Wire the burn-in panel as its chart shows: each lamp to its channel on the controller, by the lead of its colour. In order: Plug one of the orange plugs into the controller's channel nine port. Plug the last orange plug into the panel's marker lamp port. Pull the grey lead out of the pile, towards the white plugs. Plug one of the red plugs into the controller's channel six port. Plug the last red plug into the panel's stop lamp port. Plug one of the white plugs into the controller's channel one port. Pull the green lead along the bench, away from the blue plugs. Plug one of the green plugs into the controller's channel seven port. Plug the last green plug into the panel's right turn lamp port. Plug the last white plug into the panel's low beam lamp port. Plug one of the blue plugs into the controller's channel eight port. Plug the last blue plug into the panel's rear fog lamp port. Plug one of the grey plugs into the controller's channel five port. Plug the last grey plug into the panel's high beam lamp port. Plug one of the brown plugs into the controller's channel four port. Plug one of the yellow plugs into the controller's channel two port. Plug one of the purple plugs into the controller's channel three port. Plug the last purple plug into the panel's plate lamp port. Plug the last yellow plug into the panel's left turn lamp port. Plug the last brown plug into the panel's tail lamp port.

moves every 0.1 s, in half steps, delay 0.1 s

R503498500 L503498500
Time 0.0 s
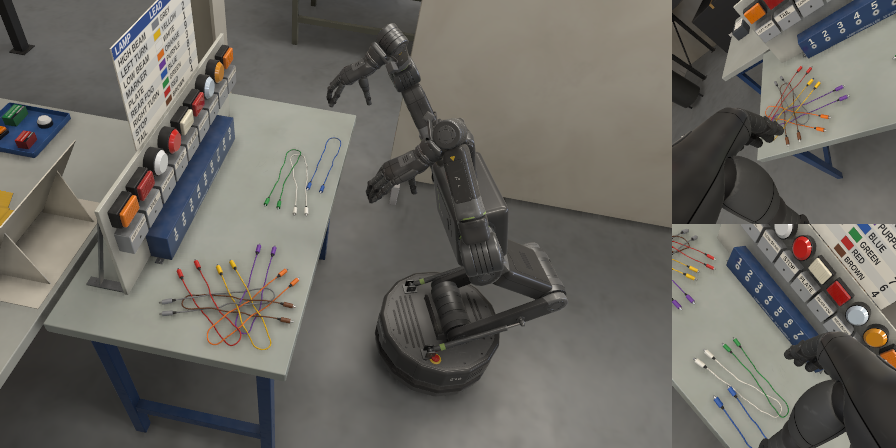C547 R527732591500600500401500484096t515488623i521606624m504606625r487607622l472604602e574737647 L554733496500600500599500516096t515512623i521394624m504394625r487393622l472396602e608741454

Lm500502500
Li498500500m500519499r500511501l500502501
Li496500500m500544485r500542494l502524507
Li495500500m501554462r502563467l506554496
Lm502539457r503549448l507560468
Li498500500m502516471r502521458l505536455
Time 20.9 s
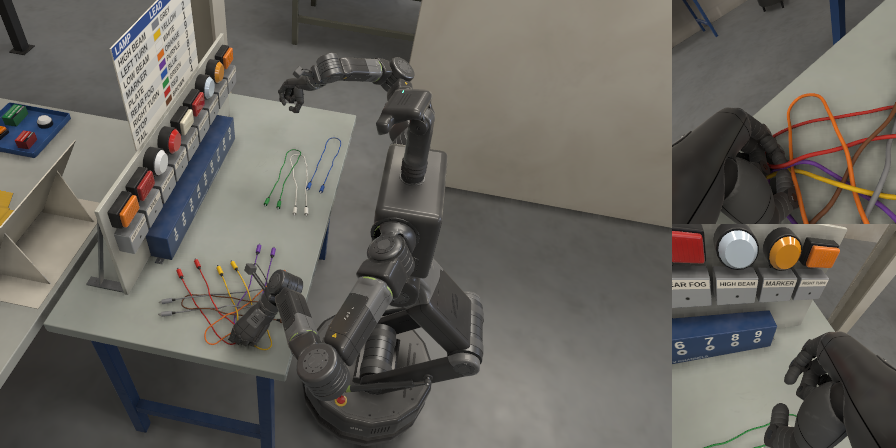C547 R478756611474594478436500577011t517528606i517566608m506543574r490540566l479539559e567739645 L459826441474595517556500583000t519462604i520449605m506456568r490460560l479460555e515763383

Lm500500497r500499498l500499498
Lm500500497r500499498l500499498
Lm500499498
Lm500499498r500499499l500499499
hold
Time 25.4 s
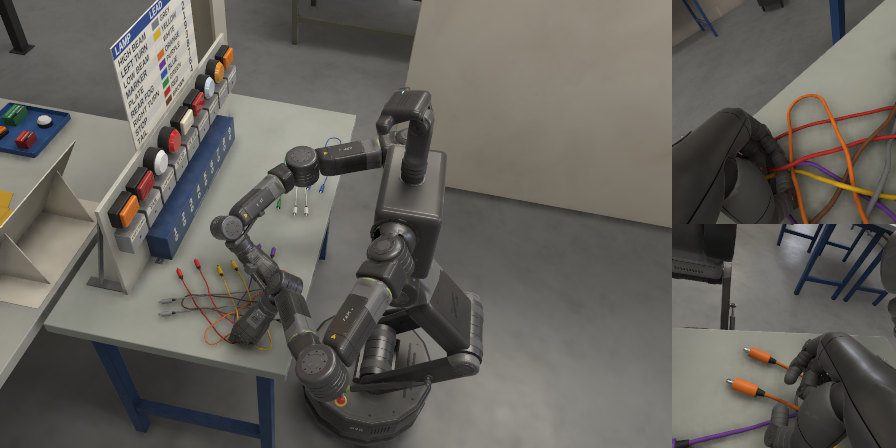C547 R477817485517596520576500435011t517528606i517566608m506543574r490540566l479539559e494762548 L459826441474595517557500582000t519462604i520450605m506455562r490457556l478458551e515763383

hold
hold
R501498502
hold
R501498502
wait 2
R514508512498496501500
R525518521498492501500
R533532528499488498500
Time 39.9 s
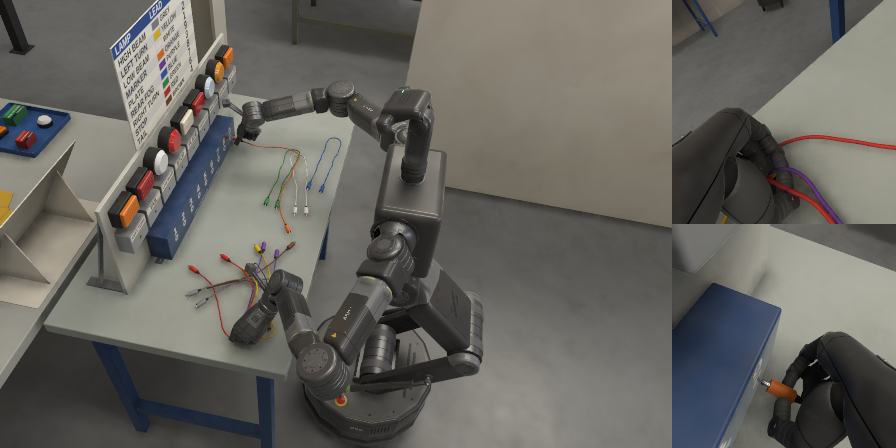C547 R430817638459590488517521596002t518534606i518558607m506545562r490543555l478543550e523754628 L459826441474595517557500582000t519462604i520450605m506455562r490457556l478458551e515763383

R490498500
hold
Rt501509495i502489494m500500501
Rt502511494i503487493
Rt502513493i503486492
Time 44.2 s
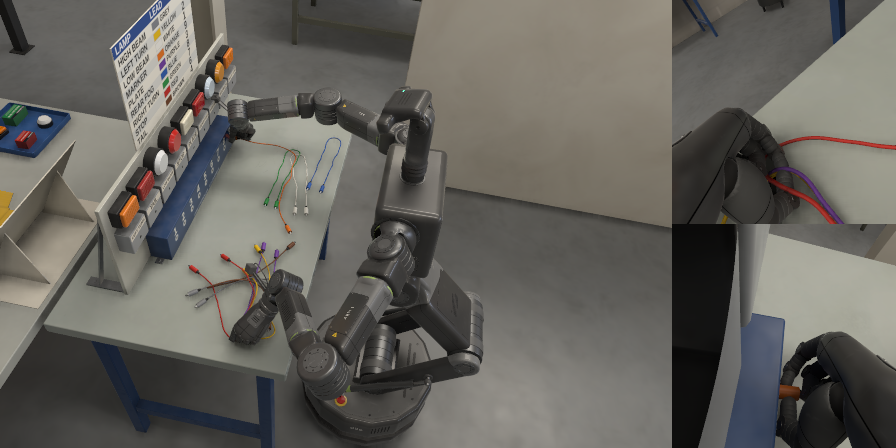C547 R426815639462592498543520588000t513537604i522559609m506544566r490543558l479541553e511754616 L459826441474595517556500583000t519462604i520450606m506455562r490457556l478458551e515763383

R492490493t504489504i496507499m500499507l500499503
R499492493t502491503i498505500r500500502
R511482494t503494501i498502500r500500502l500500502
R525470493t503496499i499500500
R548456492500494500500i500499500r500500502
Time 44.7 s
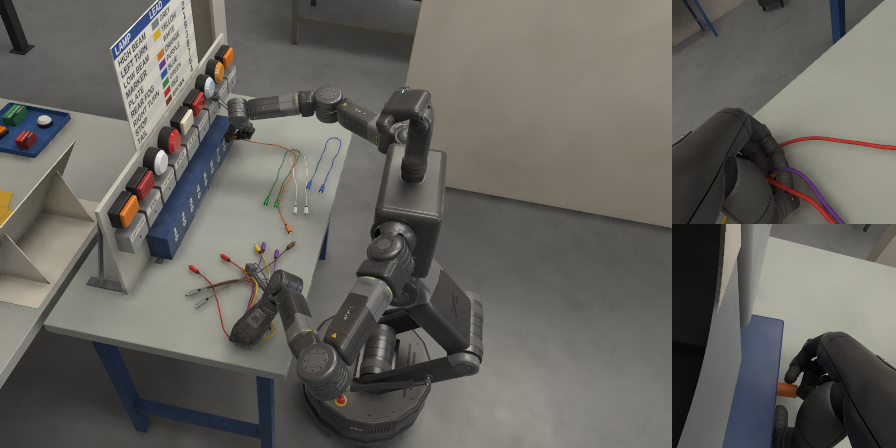C547 R427812638461592497542520589014t518526608i517567608m506543574r490541564l478540558e512753617 L459826441474595517556500583000t519462604i520450605m506455562r490457556l478458551e515763383

R567450487500484500500t499501499l501500501
R581454476498466501500t499503500i500499500r500499501
R584462461498448501500l500500501
R575474443498438504500
R559486430498436504500
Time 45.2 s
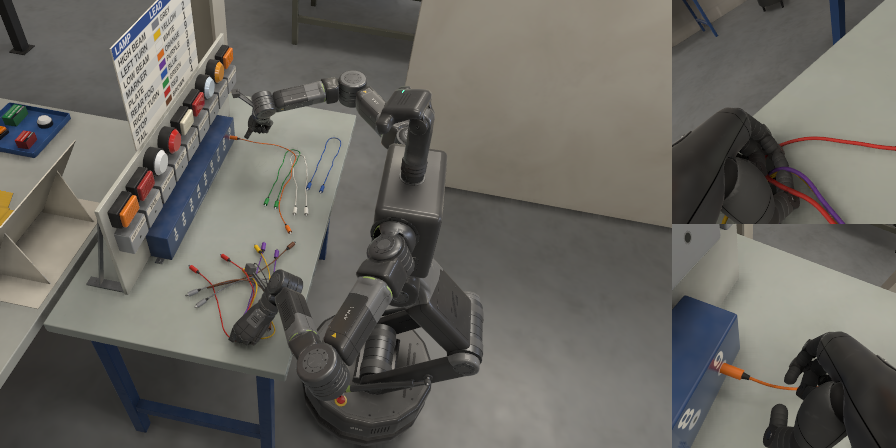C547 R444802631462592487516520597012t518528607i517566608m506543574r490540566l479540559e531747634 L459826441474595517556500583000t519462604i520450605m506455562r490457556l478458551e515763383

R547496424498436504500e566498531
R538500423501436504500l501499500e554494523
R534502424502436506500e549504520
R531502424501436507500e544506516
R530506425499436506500
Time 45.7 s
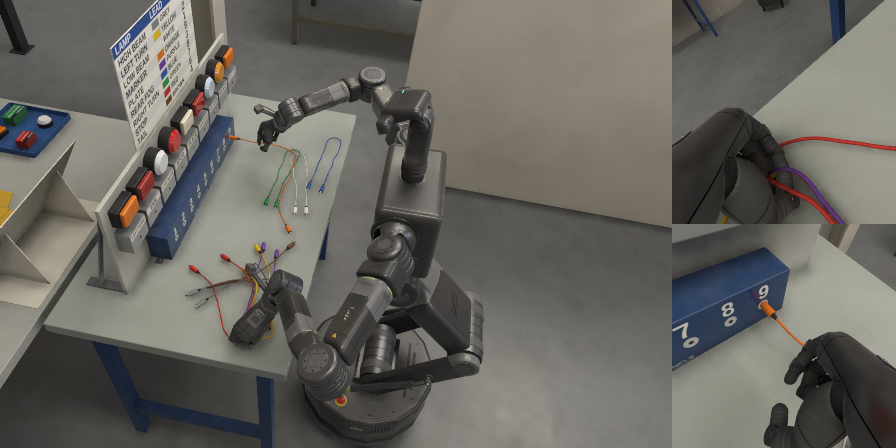C547 R455802611471590468461519590011t518528607i517566608m506543574r490540566l479539559e547747641 L459826441474595517556500583000t519462604i520450605m506455562r490457556l478458551e515763383

R527502425499436506500
R528504426498436507500
R526504428499438508500
R526504428499438508500
R527504425499438508500
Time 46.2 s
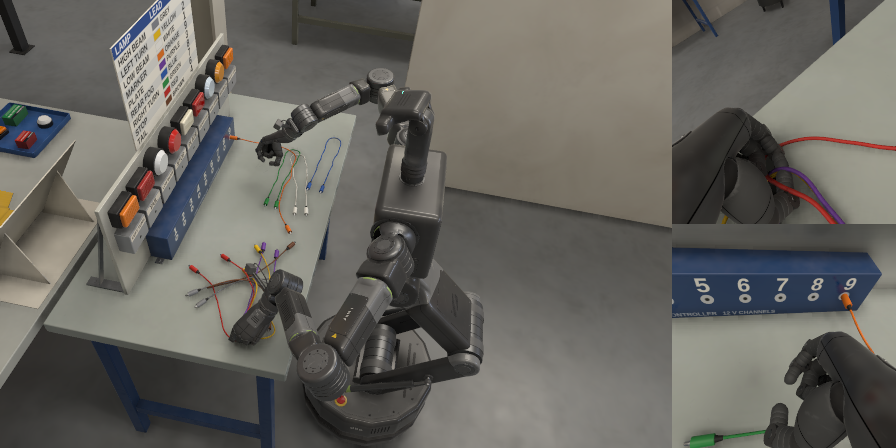C547 R463803592487589456418515555012t518528607i517566608m506543574r490540566l479539559e555749644 L459826441474595517556500583000t519462604i520450605m506455562r490457556l478458551e515763383

R527504425499438508500
R527504422499436508500e490498498
R529506421499436508500e485494497
R529510421499438508500
R529518418499438508500
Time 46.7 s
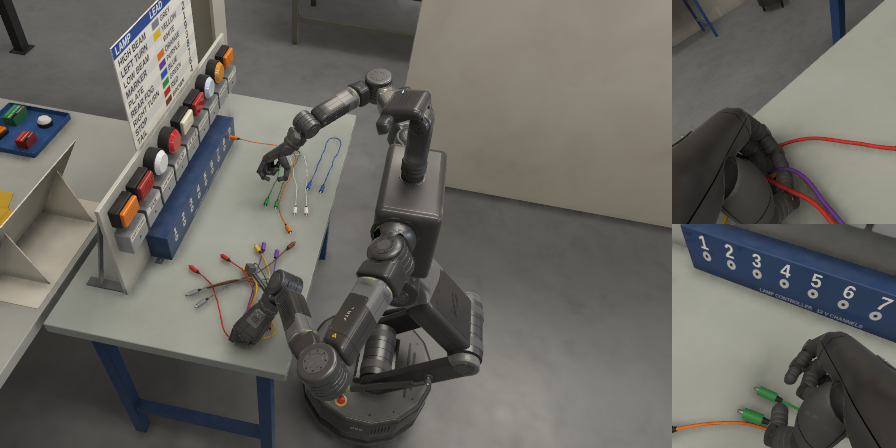C547 R471804572506588454400508503012t518528607i517566608m506543574r490540566l479539559e554749643 L459826441474595517556500583000t519462604i520450605m506455562r490457556l478458551e515763383

R529526415498438510500
R529534421496440508500
R527540425498446507500
R519538444499462506500
R514532460500480503500
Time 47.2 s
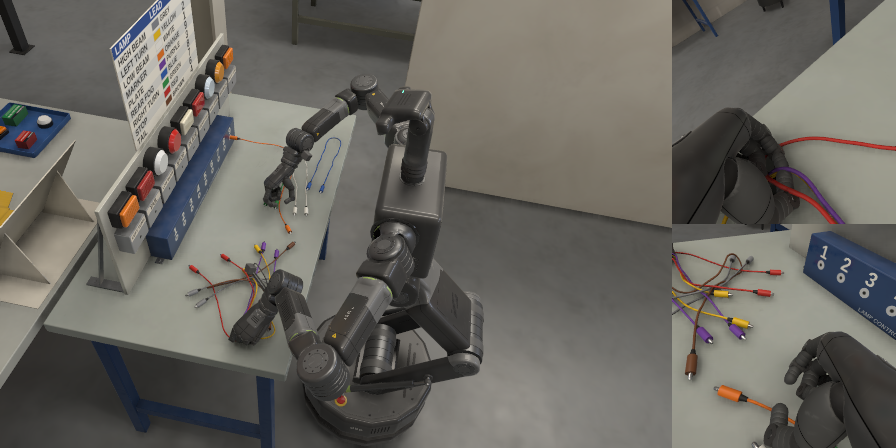C547 R479813552522589460411501453012t518528607i517566608m506543574r490540566l479539559e543753640 L459826441474595517556500583000t519462604i520450605m506455562r490457556l478458551e515763383

R507518484500492500500
R503506495500498500500
R500500500
hold
hold
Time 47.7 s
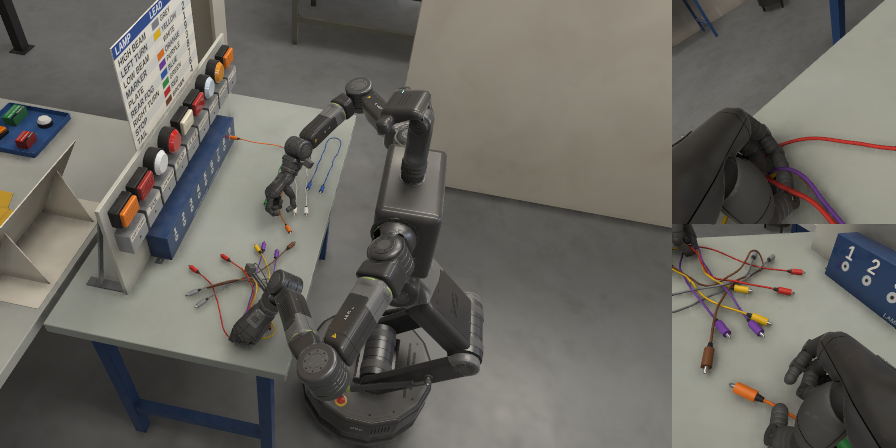C547 R480816549523589461414500448012t518528607i517566608m506543574r490540566l479539559e539756638 L459826441474595517556500583000t519462604i520450605m506455562r490457556l478458551e515763383

R507508484500504500500
R515518467500508500500
R522530457500510500500
R520536458500510500500
R515538470500508500500e486526488
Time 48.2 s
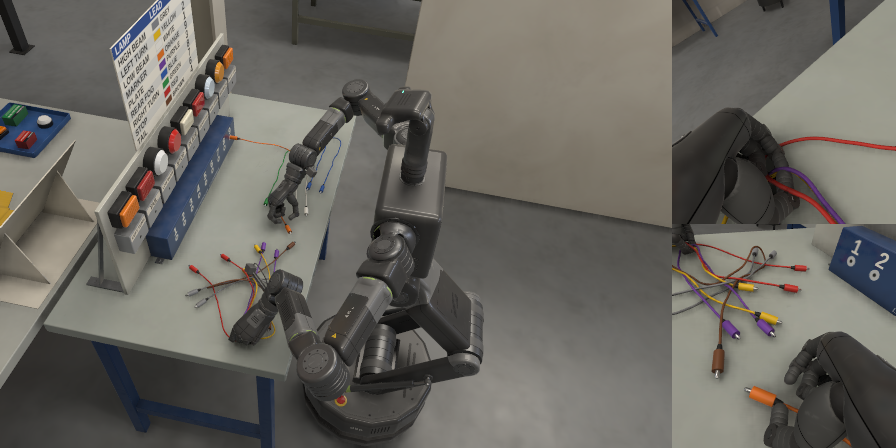C547 R483820542521589460412500453012t518528607i517566608m506543574r490540566l479539559e537757637 L459826441474595517556500583000t519462604i520450605m506455562r490457556l478458551e515763383

R506532488e492518493
R502518496e497510497
Re500504500
hold
hold
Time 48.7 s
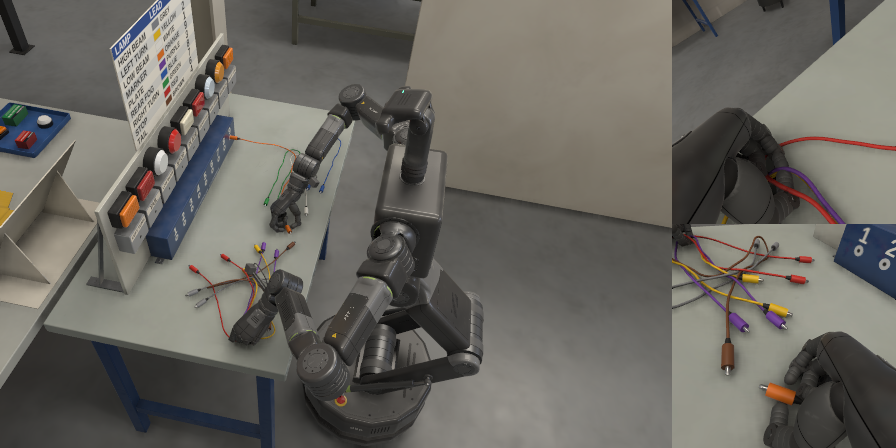C547 R484826539520589459410500456011t518528606i517566608m506543574r490540566l479539559e534761635 L459826441474595517556500583000t519462604i520450605m506455562r490457556l478458551e515763383

Rt500505500i501495500
hold
Ri500495500
Ri500495500
Ri500495500
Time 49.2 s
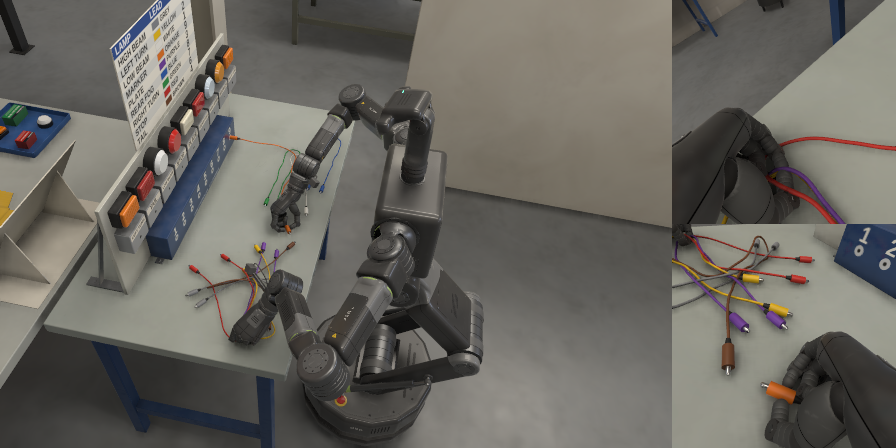C547 R484826539520589459410500455005t518532606i518561608m506543574r490540566l479539559e534761635 L459826441474595517556500583000t519462604i520450605m506455562r490457556l478458551e515763383

Rt499497500i500498500
Rt500505497i501494497m500500499r500501499l500501499
Rt501514493i503488492m500500497r500500497l500500498
Rt502520489i504484489m500500497l500500497
Rt502518490m500500497r500500497l501500497
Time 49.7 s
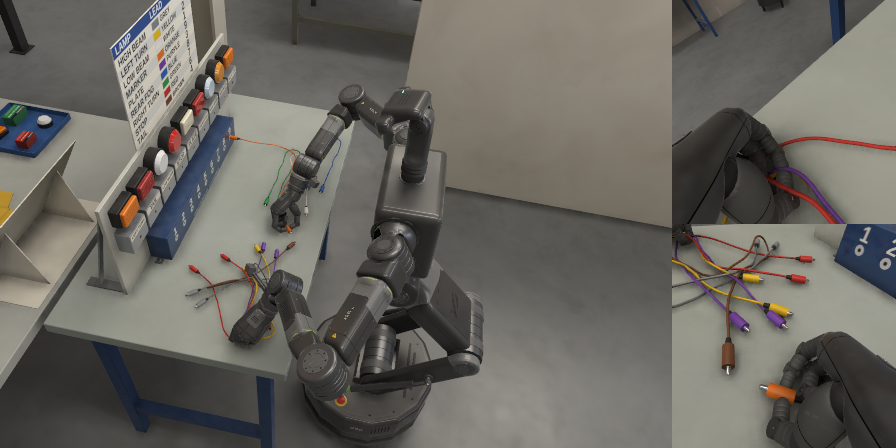C547 R485826539520589459410500455002t518534605i522557607m506544572r490540564l479539558e534761635 L459826441474595517556500583000t519462604i520450605m506455562r490457556l478458551e515763383

Rt502519490i500482489m500500497r500500497
Rt502517491i503484490m500500497r500500497l501501498
Ri503483490m500500497r500500497l500500498
Rt502518489i503482488m500500497r500500497l500500498
Rm500500497l500500498
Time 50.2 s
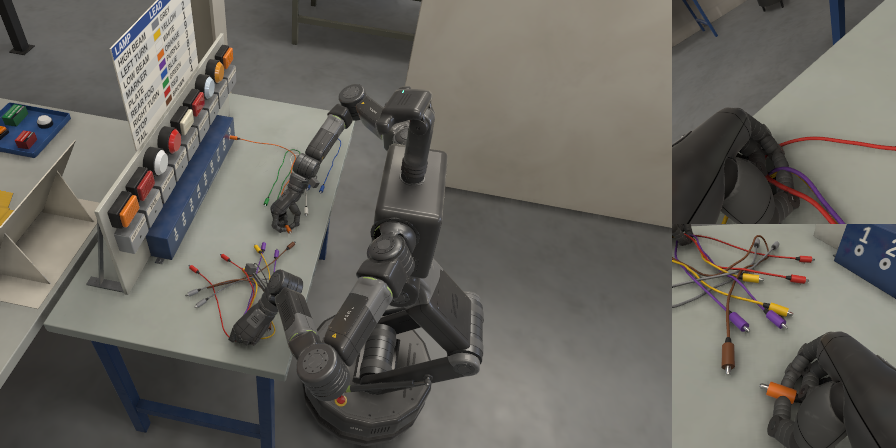C547 R485826539520589459410500456000t518535605i519557607m506544567r491540559l479540554e534761635 L459826441474595517556500583000t519462604i520450605m506455562r490457556l478458551e515763383

R498500501m500500497r499501498l500501498
R498490504
R495474509500502500500m500501498l500501499
R490452516500508500500t503516491i503483490r500501499l500501499
R488432523500516500500t502512494i502487493m500501498
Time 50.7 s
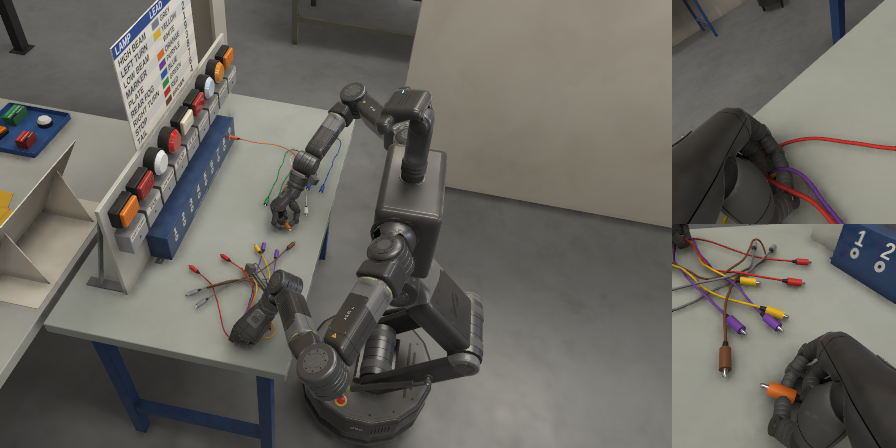C547 R484823541520589459410500457001t518535605i519557607m506544563r490541557l479541552e535760636 L459826441474595517556500583000t519462604i520450605m506455562r490457556l478458551e515763383

R483416537500528500500t501507496i501491495m500501498r500501499l500501499
R477408552500540497500i502491495m500501499r500501499
R470412565500548497500t501509496r500502499e545460521
R466422573500552497500t501511494i502489493m500500501
R463432581500554497500t502513493i503487492
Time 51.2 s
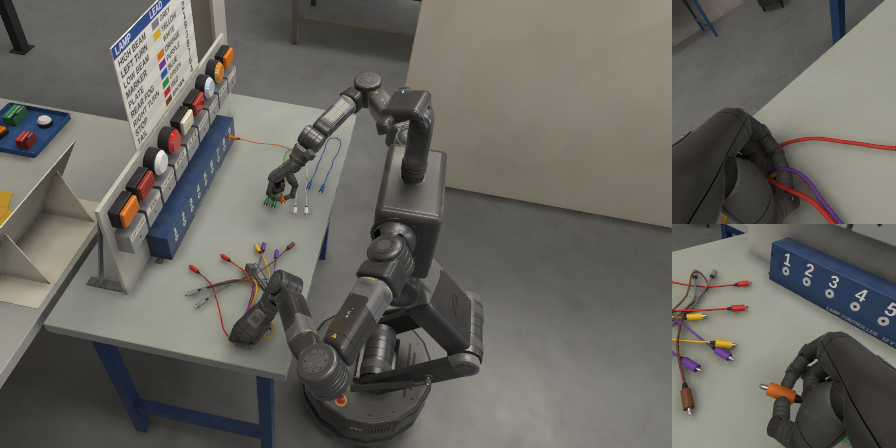C547 R478802553507589455401501487002t518535606i519557608m506546562r490543555l478542550e545751641 L459826441474595517556500583000t519462604i520450605m506455562r490457556l478458551e515763383

R460442588500556497500t502515492i503485491
R459450592500558497500t503517491i504484490
R459454592500558497500t502519489i504482488
R457454593500558497500
R457456593500560497500
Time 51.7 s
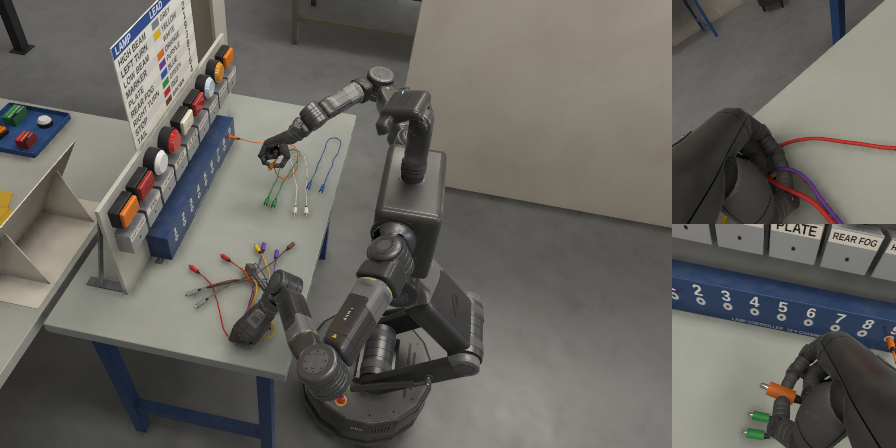C547 R467788576486589456407503537001t518535605i518557607m506545563r490543555l478542550e554747643 L459826441474595517556500583000t519462604i520450605m506455562r490457556l478458551e515763383

R457456593500562497500
R457456593500562497500e486478496
R456456592499560498500e478476492
R456456592500560500500e470478491
R456460592500560497500e466480486
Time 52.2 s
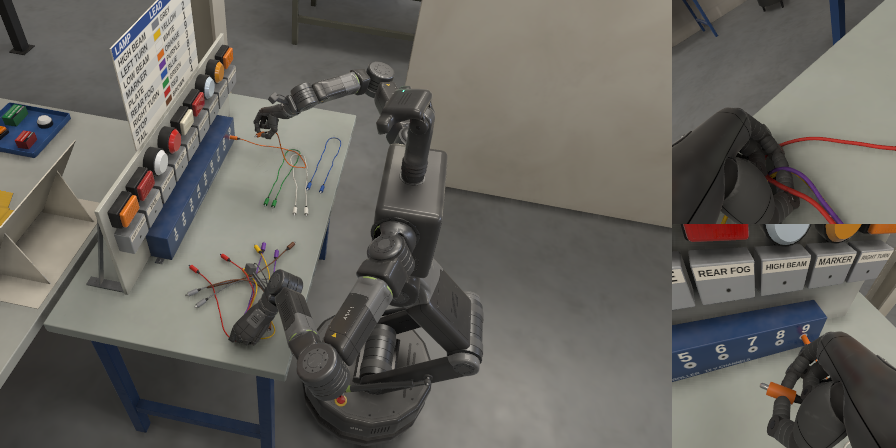C547 R456776601467589468440506579001t518535606i519557607m506545563r490543555l478542550e552742643 L459826441474595517556500583000t519462604i520450605m506455562r490457556l478458551e515763383

R454458593500560497500
R454466593499556498500
R454478596500554500500
R454498599500554500500t503517491i504483489
R457518596500550500500t503517490i504483488
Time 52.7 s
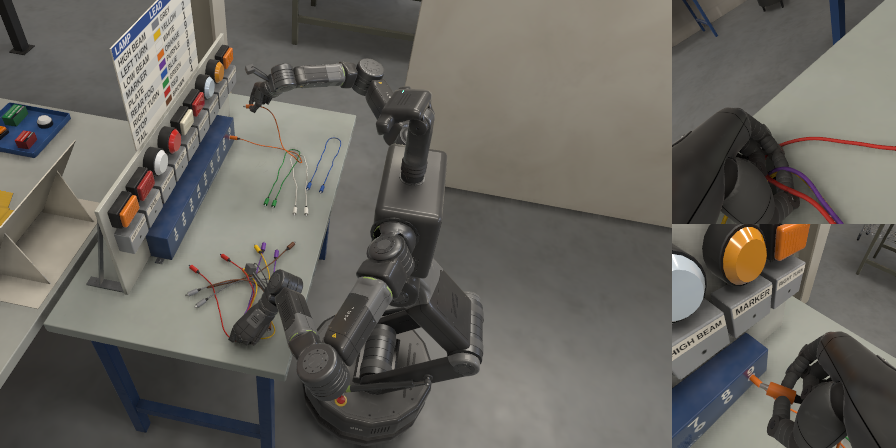C547 R445768627456589486486508599001t518535606i519557607m506545563r490543555l478542550e542738639 L459826441474595517556500583000t519462604i520450605m506455562r490457556l478458551e515763383

R461536585500544500500t502518489i504482487
R468546572500536500500i504482488
R477544552500522500500
R486534534
R494518515503502500500
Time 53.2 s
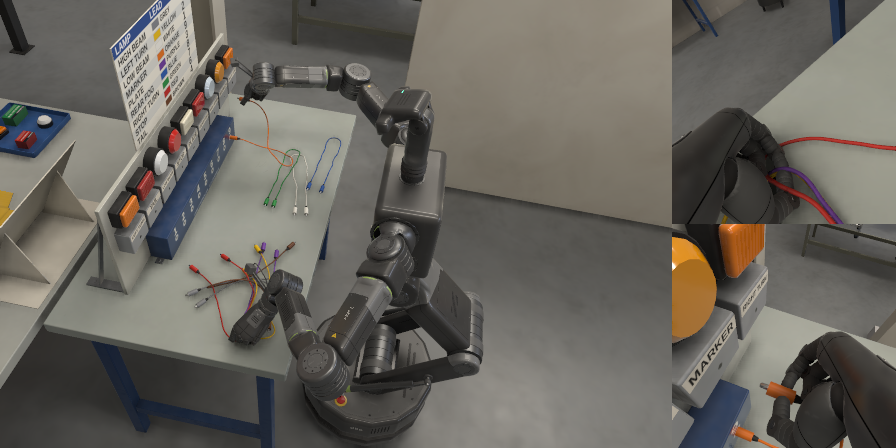C547 R437777646454589499517509598001t519535605i519557607m506545563r490543555l478542550e532740634 L459826441474595517556500583000t519462604i520450605m506455562r490457556l478458551e515763383

R498506504t502514493i503485491
R499500498t501510495i502489493m500500499r499501499
Rt501507497i502491495
hold
Rr500500501
